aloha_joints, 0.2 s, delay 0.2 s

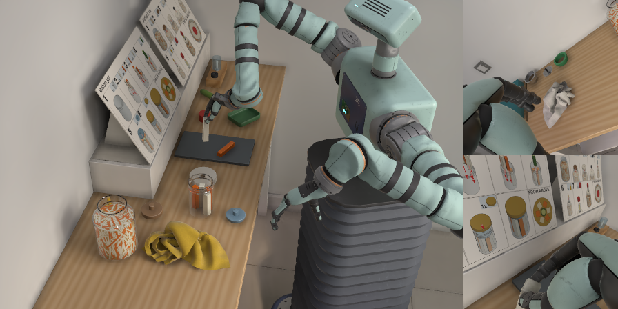R joints 115 50 -123 124 -144 102 -16, 450 -232 263, 53 1 -85, 3 -100 1, 7, tips 13 25 105, 13 52 106, 5 36 60. L joints -19 95 49 116 121 -96 54, 356 434 434, 0 0 -100, -100 0 0, 81, tips 13 10 103, 18 -89 104, 3 -90 105. Torso joints 375. Base. Camera 695 1378 1383, -16 -77 -61, -98 19 2
[-0.330, 1.650, 0.850, 2.024, 2.119, -1.672, 0.946, 1.00, 0.013, 0.010, 0.103, 0.018, -0.089, 0.104, 0.003, -0.090, 0.105, 2.003, 0.876, -2.154, 2.160, -2.512, 1.785, -0.286, 0.08, 0.013, 0.025, 0.105, 0.013, 0.052, 0.106, 0.005, 0.036, 0.060, 0.375, 0.000, 0.000, 0.000]

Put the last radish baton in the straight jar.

[-0.330, 1.650, 0.850, 2.025, 2.120, -1.672, 0.948, 1.00, 0.013, 0.010, 0.103, 0.018, -0.089, 0.104, 0.003, -0.090, 0.105, 1.981, 0.576, -2.018, 2.036, -2.431, 1.850, -0.242, 0.05, 0.013, 0.027, 0.104, 0.013, 0.051, 0.105, 0.005, 0.036, 0.060, 0.375, 0.000, 0.000, 0.000]
